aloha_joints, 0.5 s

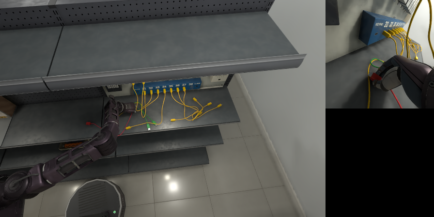R joints 94 79 -118 80 52 -57 114, 457 -584 1065, 27 4 -96, 5 -100 -3, 13, tips 13 27 104, 17 53 105, 3 53 105, -10 47 102, -23 49 91. Torso joints 835. Base. Camera -126 -645 2001, 48 -13 -87, -28 -96 -1
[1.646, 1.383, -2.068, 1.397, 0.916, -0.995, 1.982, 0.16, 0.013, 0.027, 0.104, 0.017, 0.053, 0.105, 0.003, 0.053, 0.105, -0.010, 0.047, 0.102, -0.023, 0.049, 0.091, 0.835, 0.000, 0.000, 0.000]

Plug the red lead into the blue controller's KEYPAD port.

[1.648, 1.386, -2.066, 1.404, 0.919, -1.000, 1.982, 0.00, 0.015, 0.047, 0.097, 0.017, 0.043, 0.102, 0.003, 0.046, 0.103, -0.010, 0.048, 0.102, -0.023, 0.050, 0.091, 0.835, 0.000, 0.000, 0.000]
